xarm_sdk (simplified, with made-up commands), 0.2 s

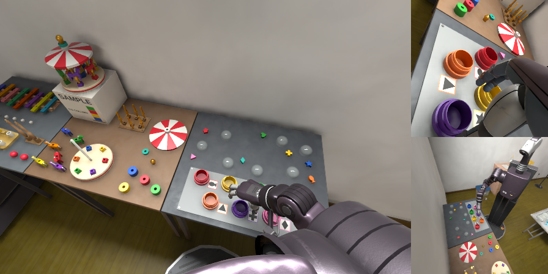R 251 -198 76, 0 0 -100, 86 50 0, 68, tips 13 -1 105, 20 79 105, 5 80 105, -8 33 54, -18 33 49. Base. Head -20 54. Camera 117 -28 678, 55 -20 -81, -34 -94 0
arm.set_servo_cartesian([250.8, -197.6, 76.1, -179.9, 0.2, 120.3])
arm.set_gripper_position(713)
arm.move_thumb(12.8, -0.8, 104.7)
arm.move_index(20.0, 79.3, 105.3)
arm.move_middle(5.3, 79.5, 105.0)
arm.move_ring(-8.0, 32.6, 53.6)
arm.move_little(-17.7, 32.8, 49.4)
base.move(0.0, 0.0, 0.0)
head.move(-20.2, 54.4)

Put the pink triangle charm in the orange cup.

arm.set_servo_cartesian([251.5, -197.9, 76.2, -179.9, 0.2, 120.3])
arm.set_gripper_position(712)
arm.move_thumb(12.9, -1.0, 104.7)
arm.move_index(20.0, 79.5, 105.3)
arm.move_middle(5.0, 80.2, 105.2)
arm.move_ring(-8.0, 33.6, 54.5)
arm.move_little(-17.6, 32.9, 49.8)
base.move(-0.1, 0.0, 0.0)
head.move(-20.0, 54.3)
